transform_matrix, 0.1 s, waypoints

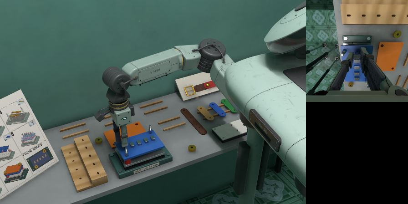R 488 412 901, 0 0 -100, 99 13 0, 19. Base. Camera -557 571 1774, 80 -21 -57, -29 -96 -5
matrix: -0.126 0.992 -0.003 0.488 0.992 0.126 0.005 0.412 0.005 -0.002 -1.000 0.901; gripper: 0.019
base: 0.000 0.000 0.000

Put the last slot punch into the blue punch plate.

matrix: -0.125 0.992 0.002 0.488 0.992 0.125 0.001 0.412 0.000 0.002 -1.000 0.896; gripper: 0.009
